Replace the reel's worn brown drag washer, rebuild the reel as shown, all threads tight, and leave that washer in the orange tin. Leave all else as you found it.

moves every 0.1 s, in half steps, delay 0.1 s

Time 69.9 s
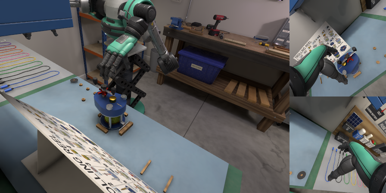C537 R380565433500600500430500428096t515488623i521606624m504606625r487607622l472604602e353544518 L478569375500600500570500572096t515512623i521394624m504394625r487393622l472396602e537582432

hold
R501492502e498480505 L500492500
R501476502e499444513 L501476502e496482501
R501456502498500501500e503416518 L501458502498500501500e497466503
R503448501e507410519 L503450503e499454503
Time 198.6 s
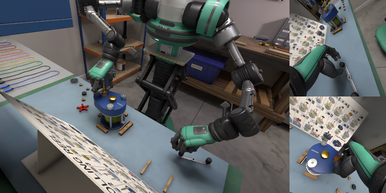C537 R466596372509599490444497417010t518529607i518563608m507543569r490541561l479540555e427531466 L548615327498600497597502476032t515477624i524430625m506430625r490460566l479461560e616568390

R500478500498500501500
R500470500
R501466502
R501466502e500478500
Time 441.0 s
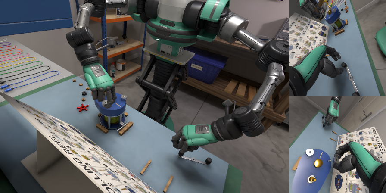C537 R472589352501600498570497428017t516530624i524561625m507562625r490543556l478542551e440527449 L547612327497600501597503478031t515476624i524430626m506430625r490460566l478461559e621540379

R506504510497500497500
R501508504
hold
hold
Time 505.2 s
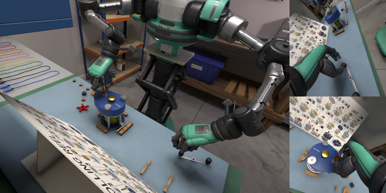C537 R466594373510599494444500417009t518530606i518563608m506544569r490541562l479539556e427536467 L547612327497600501597503478031t515476624i524430626m506430625r490460566l478461559e621540379

R498500501
hold
R499500498
R501502497
R500502500
R501504502
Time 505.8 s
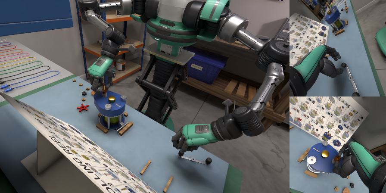C537 R466594373510599494444500417009t518530606i518563608m506544569r490541562l479539556e427536467 L547612327497600501597503478031t515476624i524430626m506430625r490460566l478461559e621540379

R501504502
R500504500
R500500500
hold
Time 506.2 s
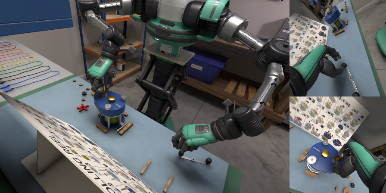C537 R466595373510599494444500417009t518530606i518563608m506544569r490541562l479539556e427537467 L547612327497600501597503478031t515476624i524430626m506430625r490460566l478461559e621540379

hold
R500510500
R500518500
R500514500
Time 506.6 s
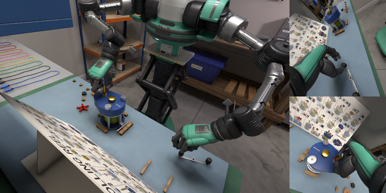C537 R466596373510599494444500417009t518530606i518563608m506544569r490541562l479539556e427537467 L547612327497600501597503478031t515476624i524430626m506430625r490460566l478461559e621540379

hold
R501502502
hold
Rr500500499
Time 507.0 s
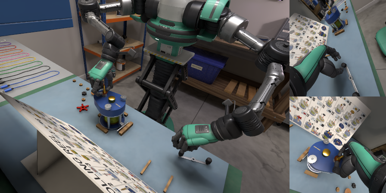C537 R466597373510599494444500417009t518530606i518563608m506544569r490541562l479539556e428538467 L547612327497600501597503478031t515476624i524430626m506430625r490460566l478461559e621540379

Rt500501500i500499500r500500499
Rt500499500i500501500r500500501
Rt500498500r500500501
Rt500497500i500502500
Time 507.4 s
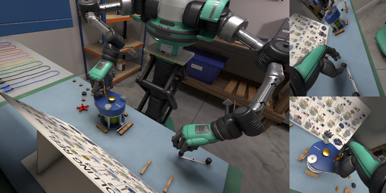C537 R466598373510599494444500417009t518529606i518564608m506544569r490541562l479539556e428538467 L547612327497600501597503478031t515476624i524430626m506430625r490460566l478461559e621540379

Rt500497500i500503500
R500496500t499495500i499506500m500500502r500500502l500500502
R500484500m500500503
R500472500m500500504r500500502
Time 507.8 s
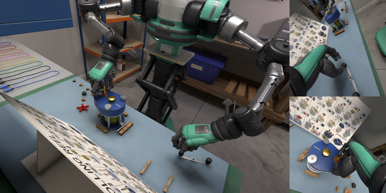C537 R466597373510599494444500417017t517524606i517569608m506544571r490541564l478539557e428538467 L547612327497600501597503478031t515476624i524430626m506430625r490460566l478461559e621540379

R500478500l500500501
Rr500499501
Rr500499501l501500501
hold
R496500501i500499500
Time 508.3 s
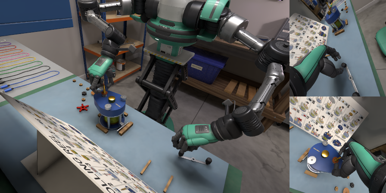C537 R466594373510599494444500417019t517523606i517571608m506544574r490540566l479539559e427537467 L547612327497600501597503478031t515476624i524430626m506430625r490460566l478461559e621540379

R479500506500498500500
R456500513501498502500
R430502519501498504500e479488540
R413510524504496505500e478486547
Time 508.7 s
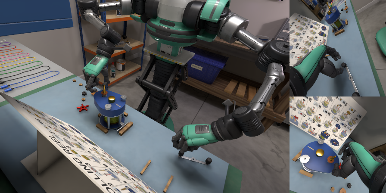C537 R459594375509599494445500416019t517523606i517570608m506544574r490540566l479539559e426537471 L547612327497600501597503478031t515476624i524430626m506430625r490460566l478461559e621540379

R409530525504494505500e482498548
R419552523504494505500e488510539
R441576519503496507500e496522523
R459590512503496507500e504532505
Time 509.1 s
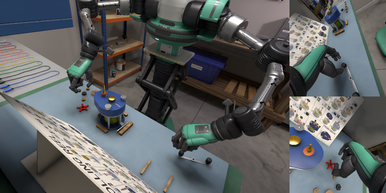C537 R443600379506600497448501414019t517523606i517570608m506544574r490540566l479539559e422536480 L547612327497600501597503478031t515476624i524430626m506430625r490460566l478461559e621540379

R477596507502496506500e509534494
R486590503501496504500
R493570503501498504500
R494546502501498504500
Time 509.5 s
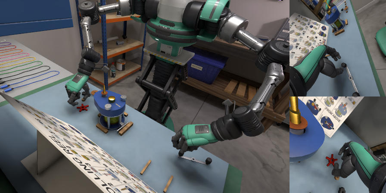C537 R436622381502600500451501413019t517523606i517570608m506544574r490540566l479539559e423543480 L547612327497600501597503478031t515476624i524430626m506430625r490460566l478461559e621540379

R496524501
hold
hold
hold
hold
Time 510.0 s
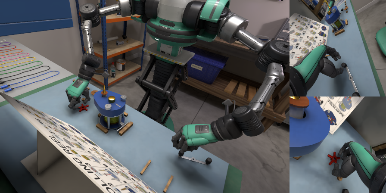C537 R436626381500600500452500412019t517523606i517570608m506544574r490540566l479539559e425546479 L547612327497600501597503478031t515476624i524430626m506430625r490460566l478461559e621540379

R500508500
R500518500
R501522502
R501518502
hold
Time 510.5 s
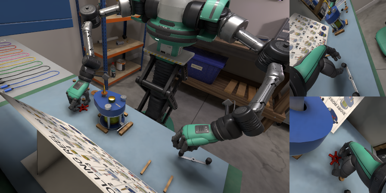C537 R436629381500600500452500412019t517523606i517570608m506544574r490540566l479539559e425547478 L547612327497600501597503478031t515476624i524430626m506430625r490460566l478461559e621540379

R500502500498502501500
Rt500503500i500498500
R498502501500500500500t501505500i501495500
hold
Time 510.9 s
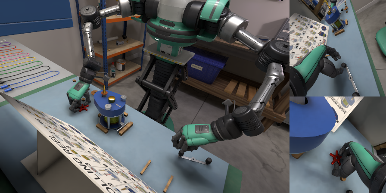C537 R436630381500600499451499413018t517523606i517569607m506544574r490540566l479539559e426548478 L547612327497600501597503478031t515476624i524430626m506430625r490460566l478461559e621540379

Rt500503500i500496500
Ri500498501
Rt500502500
Rt500499500
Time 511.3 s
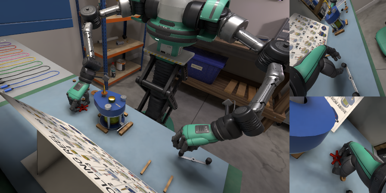C537 R435631381500600500451500413011t517528606i518564607m506544574r490540566l479539559e426548478 L547612327497600501597503478031t515476624i524430626m506430625r490460566l478461559e621540379

Rt500501499i500497499m500500499r500500499l500500499
Rt500505498i501494498m500500497r500500497l500500497
Rt500508497i501492497
Rt501507498m500500497r500500497l501500497
Rm500500497r500500497
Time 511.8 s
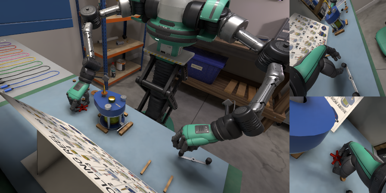C537 R435631381500600500451500413009t517529606i518562607m506544572r490540564l479539557e426548478 L547612327497600501597503478031t515476624i524430626m506430625r490460566l478461559e621540379

Rt501505498i501494498m500500497l501501498
Rt501503499i501495499m500500497r500500497l500500498
Rt500502499i501496499m500500497l500500498
Rt500501499i501497499r499501498l500501498
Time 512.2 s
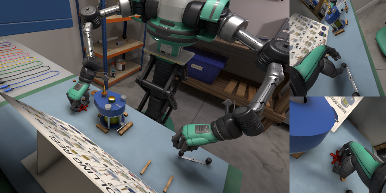C537 R435631381500600500451500413008t518530606i518562607m506544568r491540560l479540554e426548478 L547612327497600501597503478031t515476624i524430626m506430625r490460566l478461559e621540379

Rt499500499i500498499r499502500l500501500
Ri500498500m500500501l500500501
Rm500500503r500501502l500499502
R500498500r500500502l500499502
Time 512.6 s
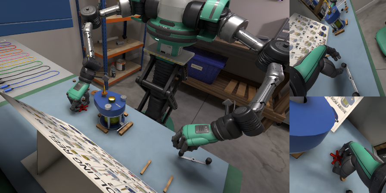C537 R435631381500600500451500413008t518530606i518563607m506544566r490541559l479541553e426548478 L547612327497600501597503478031t515476624i524430626m506430625r490460566l478461559e621540379

R500486500t500501500m500500502
R500470500500498500500r500500501
R502450499500494500500m500500501r500500501l501500501e490472506
R504434499500492500500t500500499i500498499m500500501e487462510
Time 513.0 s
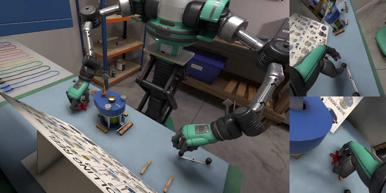C537 R435629381500600500451500413009t517530606i518563608m506544569r490541561l478540555e425547479 L547612327497600501597503478031t515476624i524430626m506430625r490460566l478461559e621540379

R504414499500490500500m500500502r500500501l501500501
R504404500500490500500t500499500r500500502l500500501
R504396500502488499500i500499499m500500502l500500501
R504396499502488499500l500500501e489452515
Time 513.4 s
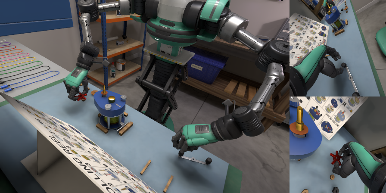C537 R436611381500600499458499409009t517529606i518563608m506543571r490541563l479539557e422539482 L547612327497600501597503478031t515476624i524430626m506430625r490460566l478461559e621540379

R506396498500488500500t500501499i500498499e492454512
R510402498500488500500t500503499i500497499m500500499r500500499l500500499e494460511
R525422497502488499500t501504499i501496499m500500497r500500497l500501498
R543446494502488499500t500503499
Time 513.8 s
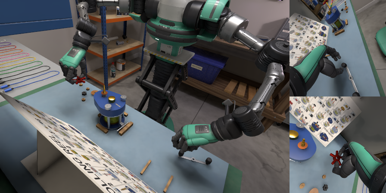C537 R437589381499600499466499406009t517529606i518563608m506543571r490541563l479539557e420529485 L547612327497600501597503478031t515476624i524430626m506430625r490460566l478461559e621540379

R564474492499488498500m500500497r500500497l501501498
R574498490499490498500t500501499
R562514493500492500500i500498499r499500500
R539520495500494500500m500500501r500500501l500499501
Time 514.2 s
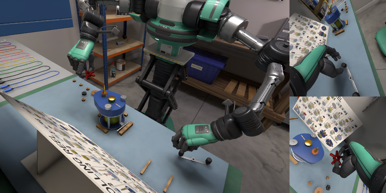C537 R450583380500600499474499403008t518530606i518562608m506543568r490541560l479541555e421528481 L547612327497600501597503478031t515476624i524430626m506430625r490460566l478461559e621540379

R517516500m500500502r500500502l500499502
Rt499500500m500500503r500500502
R500500500r500500502l500500502
Ri500498499m500500502
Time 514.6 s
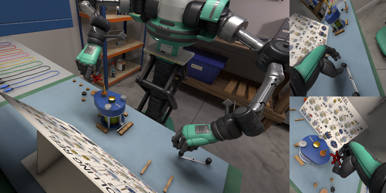C537 R455586379500600499476499403008t518530606i518563608m506543569r490541562l479540556e422529479 L547612327497600501597503478031t515476624i524430626m506430625r490460566l478461559e621540379

R504498499r500500502
R521498487499500498500m500500502e506494483
R541498478497500497500
R545498473495500498500l501500501
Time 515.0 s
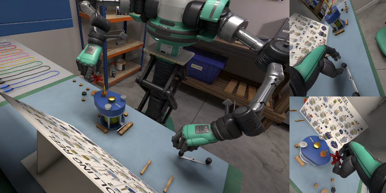C537 R456585378501600499476499403009t517529607i518563608m507543572r490541564l478540557e422529477 L547612327497600501597503478031t515476624i524430626m506430625r490460566l478461559e621540379

R539500478
R523500487497500499500
R509502496
R501512502
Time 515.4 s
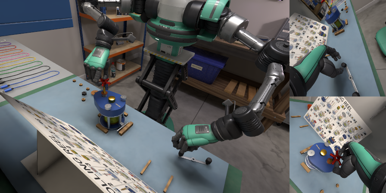C537 R464585373502600497476498403009t517529607i518563608m507543572r490541564l479540558e425530471 L547612327497600501597503478031t515476624i524430626m506430625r490460566l478461559e621540379

R499524503
R500530500
R502528499
R500518500
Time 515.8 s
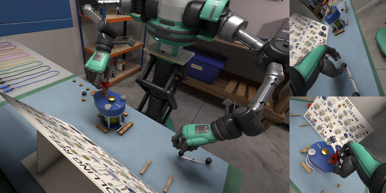C537 R464590373502600497476497403009t517529607i518563608m507543572r490541564l479540558e425532471 L547612327497600501597503478031t515476624i524430626m506430625r490460566l478461559e621540379

hold
hold
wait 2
R500502500
R500504500
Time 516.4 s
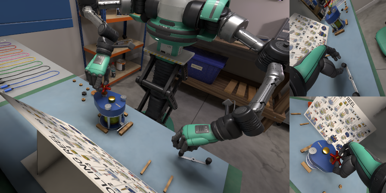C537 R464592373502600496476497403009t517529607i518563608m507543572r490541564l479540558e425533471 L547612327497600501597503478031t515476624i524430626m506430625r490460566l478461559e621540379

R500506500
R500506500
R500506500
R501506502
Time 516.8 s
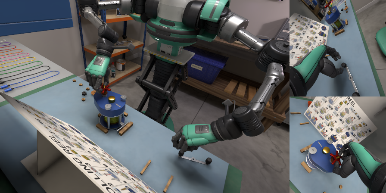C537 R464593373502600496476497403009t517529607i518563608m507543572r490541564l479540558e425534471 L547612327497600501597503478031t515476624i524430626m506430625r490460566l478461559e621540379

R501506502
R500506500
R500506500
R500504500e499494498
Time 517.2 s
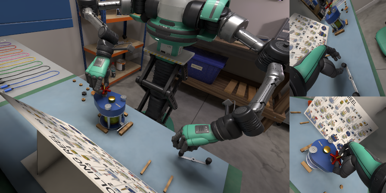C537 R464595373502600496476497403009t517529607i518563608m507543572r490541564l479540558e425534471 L547612327497600501597503478031t515476624i524430626m506430625r490460566l478461559e621540379

R500502500
hold
hold
hold
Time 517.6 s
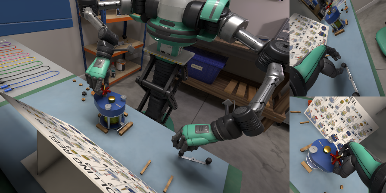C537 R464595373502600496476497403009t517529606i518563608m507543572r490541564l479540558e425534471 L547612327497600501597503478031t515476624i524430626m506430625r490460566l478461559e621540379

R501500504500546500500
R505500507500594500500
R507500506500612500500e548520425
R507500506501606502500t501500500i500499500e555516422
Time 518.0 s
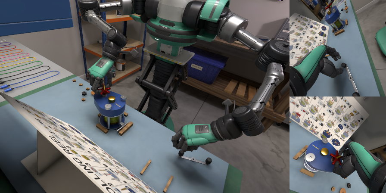C537 R465596374502600496438498422009t517529606i518563608m507543572r490541564l479540558e428536466 L547612327497600501597503478031t515476624i524430626m506430625r490460566l478461559e621540379

R506500504501568502500e541510447
R503496503501526502500t500499500i500501500
R501480502t500498500i500501500
R501462502t500497500i500502500
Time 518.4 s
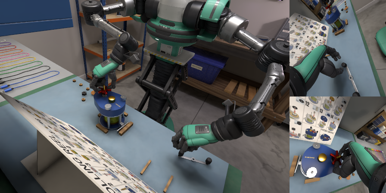C537 R465595374499600496412498453010t517529606i518564608m507543572r490541564l479540558e435538456 L547612327497600501597503478031t515476624i524430626m506430625r490460566l478461559e621540379

R502444506502496499500t500497500i500502498
R508442514507488495500t499495500i499506499r500500501
R515450533516474485500t500497500m500500501l500500501
R524460551525458477500r500499501l500499501
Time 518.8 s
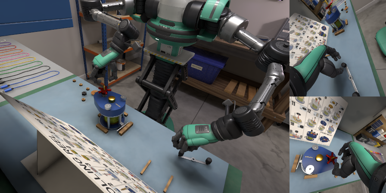C537 R467584377502600499415501447017t516524606i517569608m507543573r490541565l479540558e434534457 L547612327497600501597503478031t515476624i524430626m506430625r490460566l478461559e621540379

R529466557528452474500m500500501e473482536
R530468555528452474500e478484532
R524476544523462478500m500500501e485492523
R519484531515474483500e493498514
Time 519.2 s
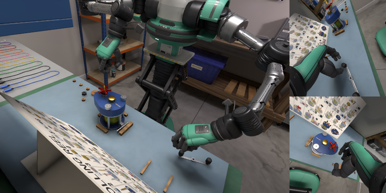C537 R473577389516596522439527425019t517523606i517571608m506543574r490540566l479539559e428531464 L547612327497600501597503478031t515476624i524430626m506430625r490460566l478461559e621540379

R510492515510486492500
Ri500499500
hold
hold
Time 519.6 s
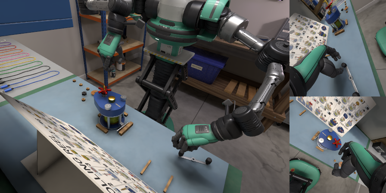C537 R475575392519594529448534422018t517523606i517570608m506543574r490540566l479539559e427530466 L547612327497600501597503478031t515476624i524430626m506430625r490460566l478461559e621540379

Rt504502501i500503502m500500501
Rt526515503i499521508m499499515r500499504l500500502
Rt544534496i501542508m497529545r498509534l500500514
Rt544551482i504557493m497581543r493550554l493522540
Rt521558470i510549481m499601512r493594531l483565536
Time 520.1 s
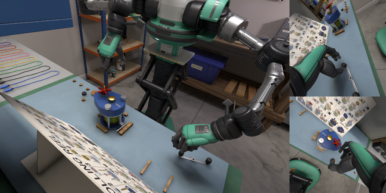C537 R475575392519594529448534422017t544538610i516593617m505546597r490539577l479538564e427530466 L547612327497600501597503478031t515476624i524430626m506430625r490460566l478461559e621540379

Rt494549470i509525486m501573485r494593494l481576511
Rt487529480i506509493r499554477l488555488
Rt495509491i502500500m500506495r500513490l498518491
Rt497497505i501493507m500481511r501494505l500504497
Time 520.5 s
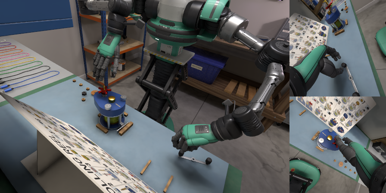C537 R475575392519594529448534422028t561600575i526640600m504646609r482640602l460613594e427530466 L547612327497600501597503478031t515476624i524430626m506430625r490460566l478461559e621540379

Rt493488515i502486512m500425514r503447521l502482510
Rt484483518i502476517m501398476r506405496l511439506
Rt478482513i502481512m501424442r507412454l516423474
Rt482487508r499453443l513447451
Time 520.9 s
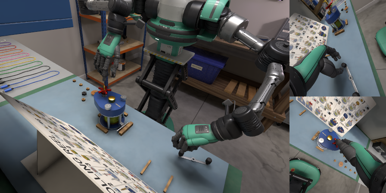C537 R475575392519594529448534422000t552591588i528625613m505569619r491583620l465590604e427530466 L547612327497600501597503478031t515476624i524430626m506430625r490460566l478461559e621540379

Rt489494502i500493504r500491465l507484460
Rt497498500m500500493r501501487l503500487
Rt499498500m500500497r501501494l501501496
R500508500t500498500r501501497
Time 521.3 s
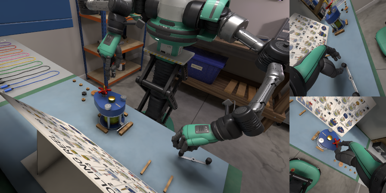C537 R475575392519594529448534422000t533580595i529612621m505540566r489536563l477537557e427530466 L547612327497600501597503478031t515476624i524430626m506430625r490460566l478461559e621540379

R502522499499500498500i500499500r500500498
R503536501
R503542501
R502540499
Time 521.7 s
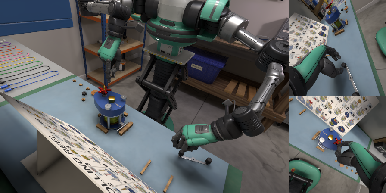C537 R475579392519594529448535422000t533578594i529610622m505540564r490537559l478537555e427533466 L547612327497600501597503478031t515476624i524430626m506430625r490460566l478461559e621540379

R502530499
R502520499
hold
R500502500
